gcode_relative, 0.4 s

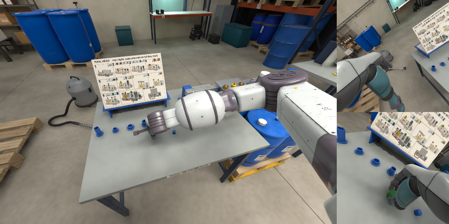R 674 -39 36, 0 0 -100, 100 3 0, 19, tips 22 35 153, 33 75 155, 9 75 154. L 636 544 433, 1 0 -100, -100 -1 -1, 119, tips 21 14 152, 30 -130 154, 6 -130 154. Base. Head -14 44. Camera 219 -20 647, 70 -18 -69, -24 -97 0

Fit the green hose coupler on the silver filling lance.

T1 G91 G1 X-1.1 Y-0.3 Z25.3 A0.0 B0.0 C0.0 S4.5
T1 M100 (index) 0.2 -1.2 -1.0
